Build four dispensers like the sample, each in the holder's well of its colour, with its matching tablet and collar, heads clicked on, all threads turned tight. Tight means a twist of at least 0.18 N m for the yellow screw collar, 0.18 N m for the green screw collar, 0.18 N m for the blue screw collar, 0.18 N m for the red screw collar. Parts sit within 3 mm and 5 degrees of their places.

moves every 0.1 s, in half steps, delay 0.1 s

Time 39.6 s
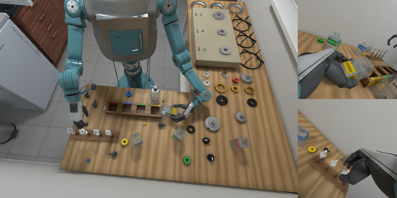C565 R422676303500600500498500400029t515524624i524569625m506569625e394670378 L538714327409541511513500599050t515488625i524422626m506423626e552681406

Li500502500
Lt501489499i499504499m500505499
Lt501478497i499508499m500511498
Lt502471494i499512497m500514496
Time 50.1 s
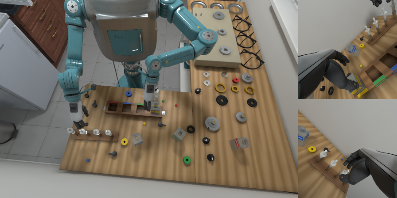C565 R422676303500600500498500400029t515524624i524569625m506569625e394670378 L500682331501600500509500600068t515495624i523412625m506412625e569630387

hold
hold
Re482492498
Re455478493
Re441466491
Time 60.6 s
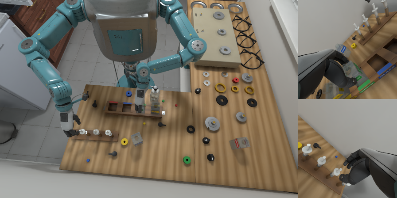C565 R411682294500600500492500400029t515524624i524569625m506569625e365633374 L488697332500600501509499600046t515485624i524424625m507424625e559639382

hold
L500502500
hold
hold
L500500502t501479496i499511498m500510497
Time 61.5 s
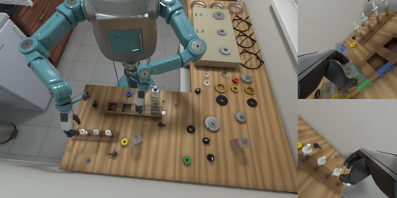C565 R411682294500600500492500400029t515524624i524569625m506569625e365633374 L489699332500600501509499600050t515487624i524422625m507422625e559640382

Lt500502500i500498500m500498500
Lt500505500i500494500m500495500
Lt500509500i500490500m500490500
Lt500508500i500491500m500490500
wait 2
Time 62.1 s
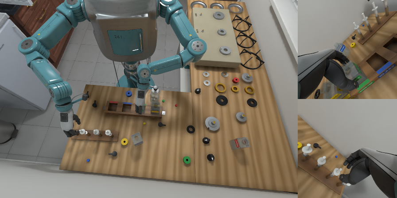C565 R411682294500600500492500400029t515524624i524569625m506569625e365633374 L489699332500600501509499600068t515495624i524412625m507412625e559640382

hold
hold
hold
L500472500t500499500
L500442500
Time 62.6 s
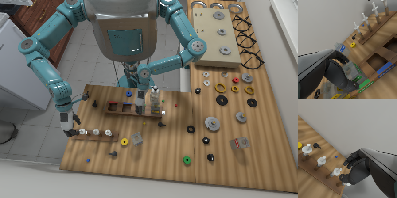C565 R411682294500600500492500400029t515524624i524569625m506569625e365633374 L489698332500600501509499600072t515497624i524410625m507410625e559640382

L500416500e505452493
L504402504500502500500t500497500i500504500m500503500e510442497
L526406513500512500500t500492500i500509500m500508500
L549422524500522500500t500488500i500513500m500512500
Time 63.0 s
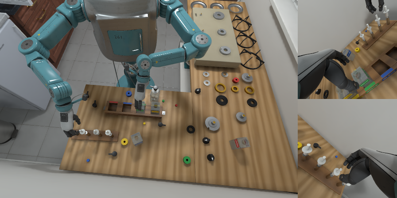C565 R411682294500600500492500400029t515524624i524569625m506569625e365633374 L489682332500600501509499600070t515496624i524411625m507410625e561631382

L575458537500532500500t500489500i500512500m500512500
L590492548500540500500t500489500i500512500m500512500
L597508551500544500500t500490500i500511500m500512500
L599510551500546500500t500491500i500505500m500505500
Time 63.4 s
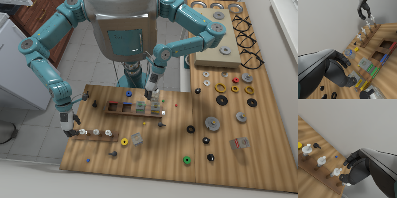C565 R411682294500600500492500400029t515524624i524569625m506569625e365633374 L506672341500600500535500593038t515481624i524429625m507427625e578626394

L596516549500548500500t500497500i500503500m500505500
L590528546500546500500t500496500
L570558534500538500500t500497499i500502499m500503499e530508569
L547586523500528498500t501489497i499506499m499506498e515516541
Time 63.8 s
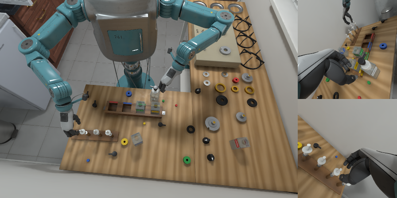C565 R411682294500600500492500400029t515524624i524569625m506569625e365633374 L526677351499600500564501576026t515475625i524433625m507433625e594628417

L522602512500520498500t500498500i500501500m500501500e501526510
L506604503500514500500t500494499i499502500m500503500e495532495
L500586500500510500500t499504501i500497501m500497501e492526487
L500562500500508500500
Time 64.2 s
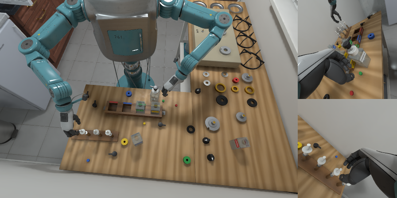C565 R411682294500600500492500400029t515524624i524569625m506569625e365633374 L530698354499600500575501567016t516468623i523436625m507437625e595633422

L500532500
hold
hold
hold
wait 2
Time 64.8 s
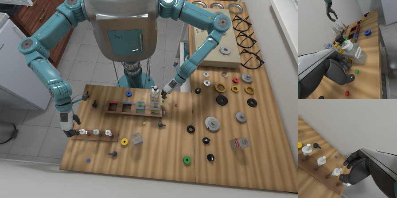C565 R411682294500600500492500400029t515524624i524569625m506569625e365633374 L530704354499600500576501565023t515472624i523434626m506434625e594635420

hold
L489512489502490498500
L478524481502480498500
L478534484500480500500
L487538489500488500500
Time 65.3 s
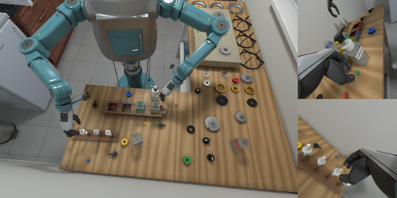C565 R411682294500600500492500400029t515524624i524569625m506569625e365633374 L528707352500600501571499570023t515472624i523434626m506434625e593637417

L496542496
L498542498t500498500i500503500m500503500
L500540500i500502500m500501500
L500534500t501494499i500504499m500503499
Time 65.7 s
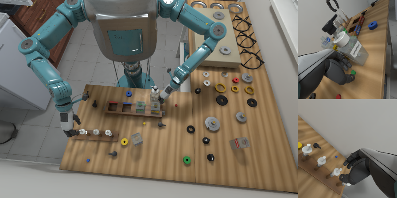C565 R411682294500600500492500400029t515524624i524569625m506569625e365633374 L526716350500600501568499574022t515472624i523434626m506434625e591641414

L500520500t500501500i500501500m500501500
Lt500498500i500502500m500502500
Lt500496499i500503499m500502499
Lt500496499i500502499m500502499
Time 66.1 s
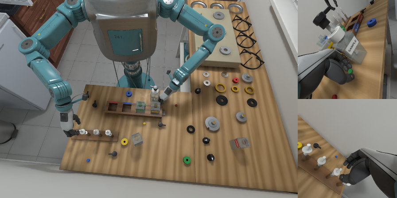C565 R411682294500600500492500400029t515524624i524569625m506569625e365633374 L526720350500600500568500574016t515469624i523438625m506437625e590643414

Lt500497499i500502499
Lt500499500i500501500
hold
Lt500501501m500500501
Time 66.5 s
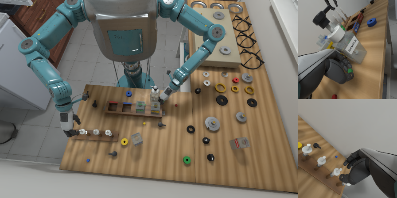C565 R411682294500600500492500400029t515524624i524569625m506569625e365633374 L526720350500600500568500574012t515466623i524439625m506439624e590643414

hold
hold
Lt500499500i500501500m500501500
Li500502500
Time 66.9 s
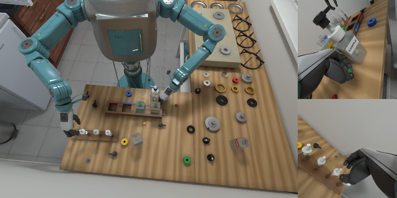C565 R411682294500600500492500400029t515524624i524569625m506569625e365633374 L526720350500600501568499574012t515466624i524440625m506439625e590643414

Lt500498500m500502500
Lt500497499
R500502498 Lt500496499i499503499m500502499
R503510492498500498500 Lt500495499m500502499
R507520487 Lt500498500i500502500
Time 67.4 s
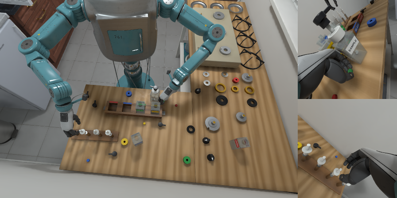C565 R411682294500600500492500400029t515524624i524569625m506569625e365633374 L526720350500600501568499574011t515466624i524440625m506440625e590643414

R505532489 Lm500501500
R504540496t500503500i500498500m500498500 Lt501497499i500503500
R500536500t500505500i500495500m500496500 Lt501496499m500502500
R500528500t500505500 Lt501495498i499503499m500503499
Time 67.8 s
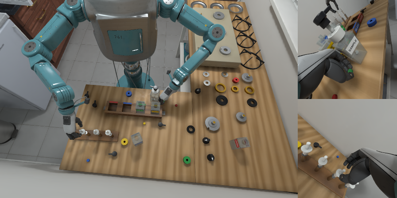C565 R412688292501600500492500400029t515525624i524569625m506569625e367636374 L526720350500600501568499574010t515466624i524441625m506440625e590643414

R500518500t500505500i500495500m500496500 Lt501494499i499503499
R500508500t500504500i500495500m500496500
R500504500t500504500i500495500m500496500 Li500504499
R500504500t500504500i500495500m500496500
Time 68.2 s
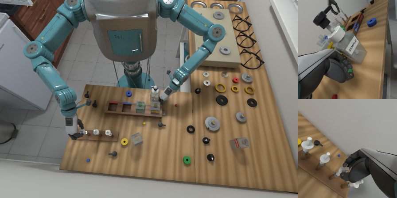C565 R412692292501600499492499400017t515531624i524562625m506563625e367638374 L526720350500600500568500574009t515465624i524441625m507441625e590643414

Rt500504500i500495500m500496500
Rt500504500i500495500m500496500
Rt500505500i500495500m500496500
Rt500505500i500494500m500496500
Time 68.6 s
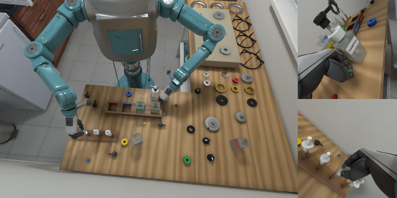C565 R412693292501600499492499400006t516536624i524556626m506558625e367639374 L526720350500600501568499574009t515465624i524442625m507441625e590643414

R500496500t499500500i500499500m500496501 L500498502
R500476500t500502499i499498499m501500500e498482498 L500476502
R500450500t501507498i499497499m500499499 L500446498t500496498i499503499
R502422502t501509497m500499498 L500416498t500496499i499502499m500501500
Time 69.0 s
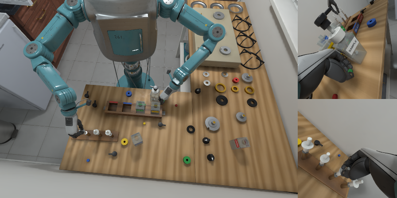C565 R412691292500600499492500400003t515536625i524554626m506555626e367637374 L526718350500600501568499574009t515465624i524442625m507441625e590642414

R505408507t501506499 L498398500
R515408524500494500500i499496499m500497499 L498390500t501496499
R529418543500488500500 L500390500m500502499
R541430558502484500500t501506498i499496498e485466508 L496390498500500500500t501494498i499504499m500503499e506456501
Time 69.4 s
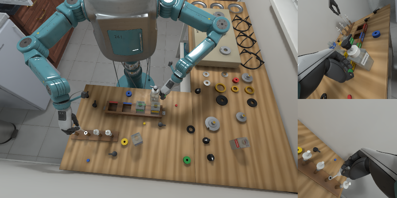C565 R414673295501600499493499400001t515538625i524553626m507556625e365630374 L526697350500600500568500574010t515466624i524441625m507440625e593635417

R546440567502484500500e487468508 L487396493500496500500
R549448571500484500500t501507497m499497498e493474505 L459428479500482500500
R546452567500484500500 L427464462500468500500t501496499i500503499m500502499
R537462554502486500500t501507498 L410498454500462500500
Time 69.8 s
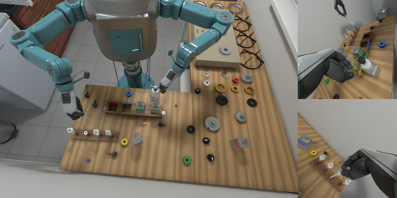C565 R423659309501600499505499400001t515538624i524553626m506556625e362623376 L522677348500600500563500578009t515465624i524442625m507441625e592627414

R527472537502490500500 L406516451500460500500
R516486520 L406524451500460500500t501495499
L408524455498462500500t501494498i499503499
R500500500 L423522463498468500500t501493498i499504499
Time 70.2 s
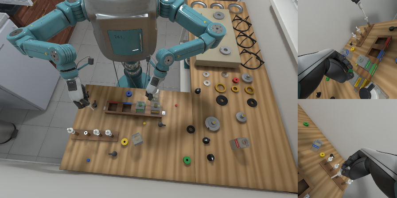C565 R429653317500600499513499401000t515539624i524553625m506556625e362621376 L502678338501600501538499592009t516466624i524442625m507441625e577629393

L446516472500476500500e439506457
L472510487500488500500t501495499
Li499503499
L500500500498500500500t501496499
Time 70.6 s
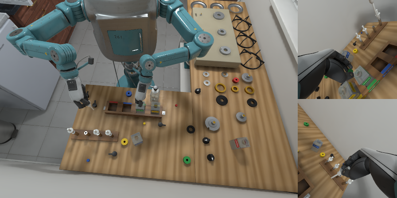C565 R429653317501600499513499401000t515539624i524553625m506556625e362621376 L490681332501600501521499598009t516465624i524442625m507441625e564631383

hold
hold
hold
hold
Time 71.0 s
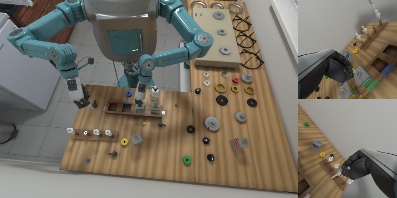C565 R429653317501600499513499401000t515539624i524553625m506556625e362621376 L490681332501600500521500598009t516466624i524442625m507441625e564631383

hold
L498518500502500502500
L494534501
L494536501
L498528500t500496499i499502499m500501500
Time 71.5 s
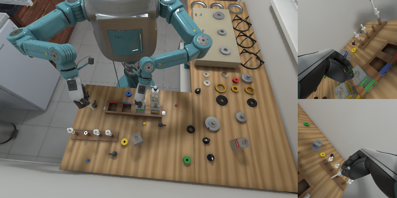C565 R429653317501600499513499401000t515539624i524553625m506556625e362621376 L489686332500600501521499598009t516466624i524442625m507441625e563633383

L500516502t500499500i500501500m500501500
L500504500t500501500i500499500m500499500
Lt500501500m500498500
Lt500502500i500497500m500497500
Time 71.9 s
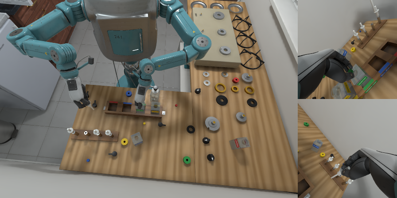C565 R429653318501600499513499401000t515539624i524553625m506556625e362621376 L489688332500600501521499598011t515467625i524442625m507441625e563635383

Lt500502500i500496500m500497500
Lt500505500i500492500m500494500
Lt500506500i500489500m500491500
Li500489501m500491501
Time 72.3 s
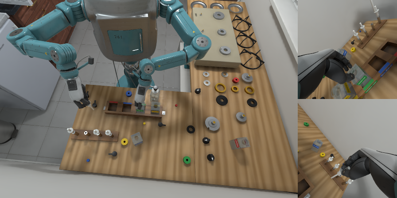C565 R429653317501600499513499401000t515539624i524553625m506556625e362621376 L489689332500600501521499598020t515471625i524437625m507436625e563635383

Li500492501m500493501
Li500497501
Li500502500
Li500504500m499497501
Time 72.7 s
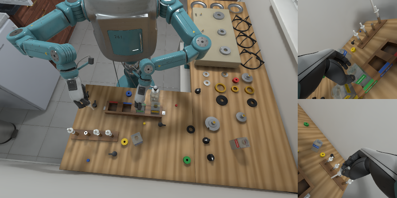C565 R429653318501600499513499401000t515539624i524553625m506556625e362621376 L489688332500600501521499598030t515474624i524428626m507430625e563635383

Lm499498501
Lm500499501
L500500500
L500482500m500500501
L500458500
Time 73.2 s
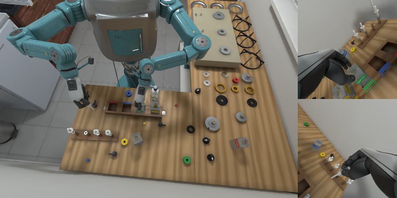C565 R429653317501600499513499401000t515539624i524553625m506556625e362621376 L489688332500600501521499598029t515475624i524431626m506429625e563635383

L500434500m500502500
L500424500e504454498
L500434500m500502500
L500452500
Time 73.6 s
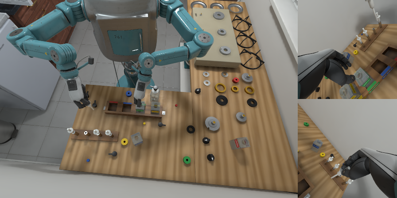C565 R429653317501600499513499401000t515539624i524553625m506556625e362621376 L489676332500600501521499598029t515475624i524432626m506430626e563629383

L500474500
hold
hold
hold
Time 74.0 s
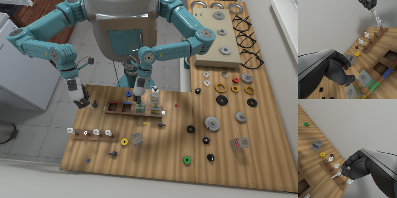C565 R429653317501600499513499401000t515539624i524553625m506556625e362621376 L489669332500600501521499598028t515475624i524432626m506431626e563625383

B500499503
B498496510
Rt500506498m500496498 B496491520
B495485531
B493481542
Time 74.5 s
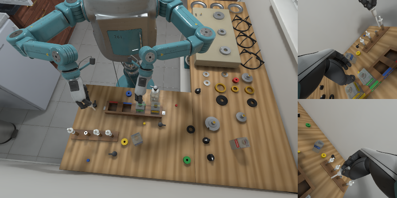C565 R432653317501600500516499401000t515539624i524553625m506556625e363621373 L491669333500600501518499598028t515475624i524432626m506431626e564625386

Rt500505499m500497499 B492477550
Rt500504499i499498500 B491473558
B490470564
B489468570
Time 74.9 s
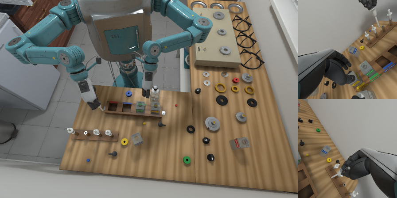C565 R443653316501600500531499405001t515539625i524553626m506556625e367621361 L500669341500600501503499600028t515475624i524432626m506431626e563625405

B489466573
B489465576
B489465577
B489465576
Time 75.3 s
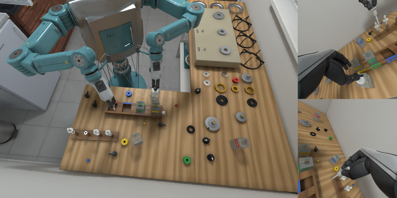C565 R460653318501600500551500414001t515539625i524553626m506556625e376621345 L509669356499600501480499598028t515475624i524432626m506431626e557625432

B489466573
B489468569
B490471564
B491474558
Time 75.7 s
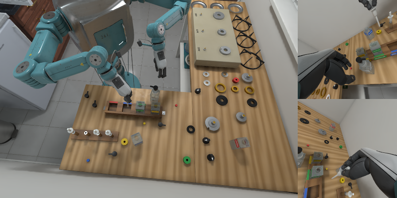C565 R477653324501600500570500428001t515539625i524553626m506556625e388621330 L516669372499600500458499591028t515475624i524432626m506431626e545625457

B493478550
B494481541
B495486531
B496491521
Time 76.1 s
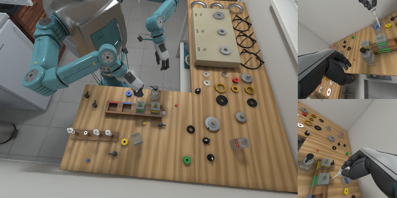C565 R487653330501600500580499440001t515539625i524553626m506556625e399621322 L518669384499600500444499583028t515475624i524432626m506431626e533625472

B498495510
hold
hold
hold
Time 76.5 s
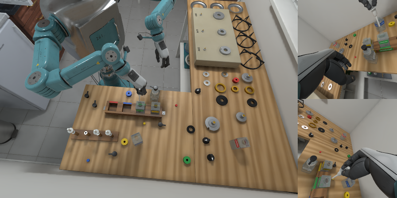C565 R490653332501600500583499444001t515539625i524553626m506556625e402621321 L518669387499600500441499581028t515475624i524432626m506431626e530625476

hold
hold
hold
R500512500
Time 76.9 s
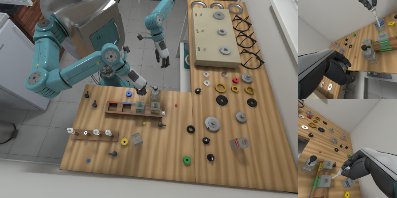C565 R489653332501600500583499444001t515539625i524553626m506556625e401621321 L518669387499600500441499581028t515475624i524432626m506431626e530625476

R498524498
R496528498
R498526498500502502500
R500516500
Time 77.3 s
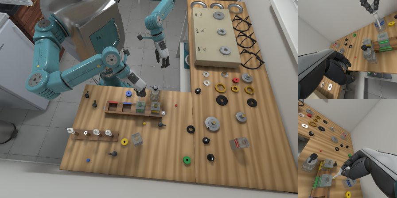C565 R489657332501600500582500443001t515539625i524553626m506556625e401623320 L518669387499600500441499581028t515475624i524432626m506431626e530625476

hold
hold
hold
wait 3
R496512500503500494500
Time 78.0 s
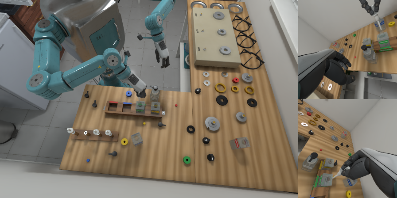C565 R489659332500600500582500443001t515539625i524553626m506556625e401624320 L518669387499600500441499581028t515475624i524432626m506431626e530625475

R494526503505500487500
R494546503505500489500
R498560500
R500570500
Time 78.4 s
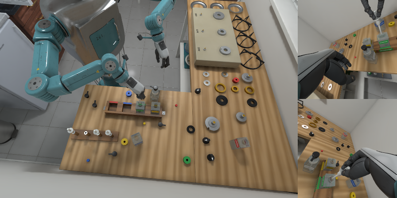C565 R488666332506600503582497443001t515539625i524553626m506556625e397627320 L518669387499600500441499581028t515475624i524432626m506431626e530625476

R502572500
R500570500e498524502
R500564500
R500548500
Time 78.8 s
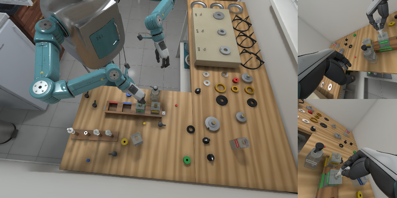C565 R488681332506600503582497443001t515539625i524553626m506556625e396634320 L518669387499600500441499581028t515475624i524432626m506431626e530625476

R500532500t501503499i500498499m500498499
R500516500t500501500i500499500m500499500
Rt500499500i500501500m500501500
R500502500t500499500i499502500m500502500
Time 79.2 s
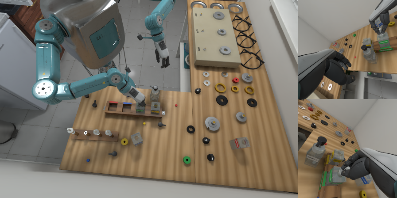C565 R489687332506600503582497443001t515538625i524553626m506556625e396637320 L518669387499600500441499581028t515475624i524432626m506431626e530625475

Rt500498500i500503500m500502500
Rt500498500i500503500m500503500
Rt500495500i500507500m500506500
Rt500490500i500513500m500511500
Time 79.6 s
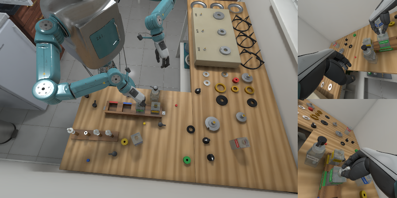C565 R489687332506600503582497443007t515536625i524556626m506559625e396638320 L518669387499600500441499581028t515475624i524432626m506431626e530625475

Rm500508500
Ri500506499m500503500
hold
hold
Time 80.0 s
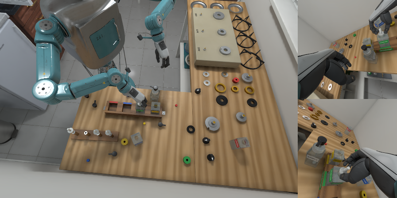C565 R489687332506600503582497443025t515527625i524567625m506567625e396638320 L518669387499600500441499581028t515475624i524432626m506431626e530625475

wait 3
R500478500
R500458498500498500500t501498499i500502500m500502500
R502450482498486502500
R506460463498472502500t500498500
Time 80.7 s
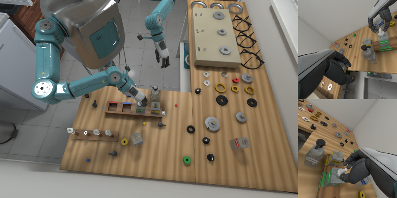C565 R489683332506600503582496443026t515526625i524568625m506568625e395636320 L518669387499600500441499581028t515475624i524432626m506431626e530625475

R509496443498458504500
R510536430496448504500
R510562432495442505500
R511572440494442503500
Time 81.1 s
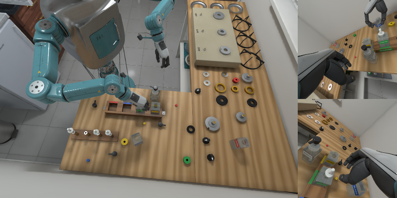C565 R490682321502600503595499469030t515524624i524569625m506569625e393634319 L518669387499600500441499581028t515475624i524432626m506431626e530625475

R509578457496458500500
R505578471496474500500e521528510
R500566486496484500500
R500546496498492500500
